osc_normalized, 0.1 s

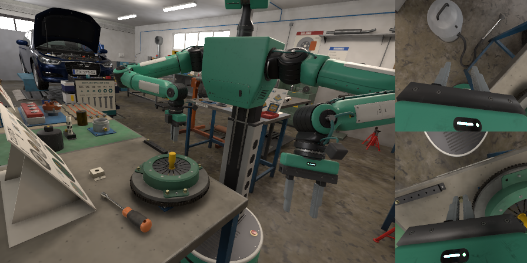R 364 -105 118, 0 -1 -100, 22 98 -1, 9. L 499 455 153, 30 15 -94, 43 -90 -1, 46. Base. Camera 948 489 445, -74 -59 -33, -64 76 9

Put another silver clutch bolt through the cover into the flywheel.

[0.020, 0.141, 0.021, -0.007, 0.003, 0.061, 1.00, 0.001, 0.002, -0.002, 0.000, 0.000, 0.000, 0.16, 0.000, 0.000, 0.000]
